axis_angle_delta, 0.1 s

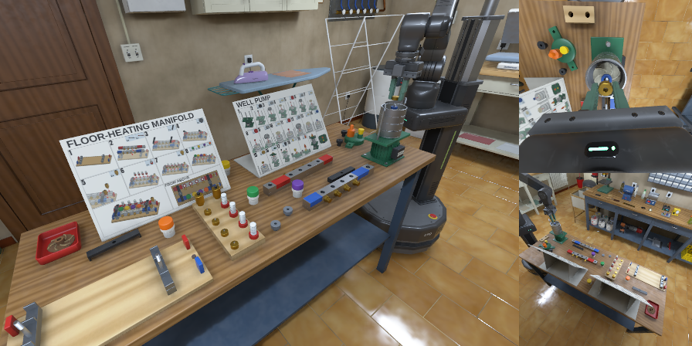R 445 281 1036, 0 0 -100, -48 88 0, 25. Base. Camera 1131 1086 1297, -16 -84 -52, -98 21 -4

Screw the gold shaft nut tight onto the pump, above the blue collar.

position: -0.2 0.1 -1.0; rotation: 0.74 0.19 -0.64 0.2; gripper: 0.0
base: 0.0 0.0 0.0
